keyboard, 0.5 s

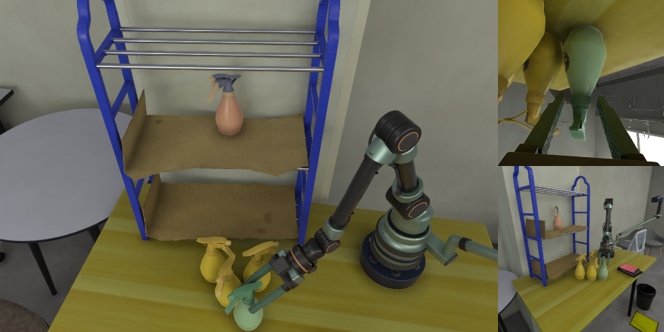R 2 862 447, -77 55 -32, 39 0 -92, 51. Camera 982, 0 69 72, 100 0 0

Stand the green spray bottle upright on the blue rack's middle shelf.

> f1 x24
